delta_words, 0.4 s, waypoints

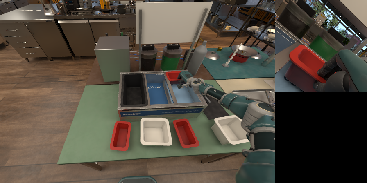R 322 577 626, -4 87 50, -13 -50 86, 0, tips 16 37 124, 21 51 126, 4 51 125, -13 50 121, -27 54 109. Base. Head -2 49. Camera 741, 0 75 66, 100 0 0

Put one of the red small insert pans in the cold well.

R down 1 tipaway 0 open 5t500498500i500503500m500503500r500503500l500503500 B500500500
